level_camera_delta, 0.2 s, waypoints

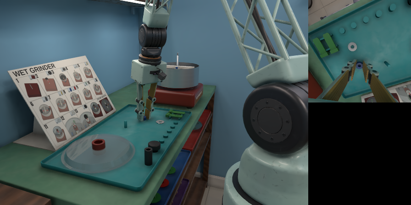R -44 376 988, -11 98 14, -78 0 -62, 27. Base. Camera 408, 0 31 95, 100 0 0

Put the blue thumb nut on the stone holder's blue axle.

R500487500500499500497 B500500500
